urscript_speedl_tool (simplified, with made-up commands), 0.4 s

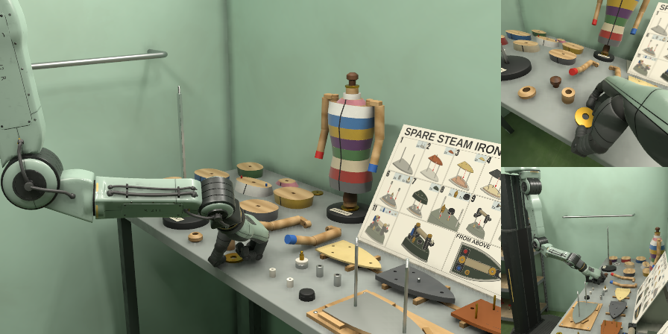R -55 599 1356, -26 91 31, 76 0 65, 30, tips 22 23 129, 22 90 130, 8 53 89, -13 48 80. Base. Camera 598, -1 27 96, 100 2 0

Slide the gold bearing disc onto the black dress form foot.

speedl(in_tool([0.000, 0.000, 0.000, 0.00, 0.00, 0.00]), a=5)
rq_move(198)
set_thumb([0.001, 0.011, 0.000])
set_index([0.000, -0.011, -0.001])
set_middle([0.000, 0.000, 0.000])
set_ring([0.000, 0.000, 0.000])
set_base([0.000, 0.000, 0.000])
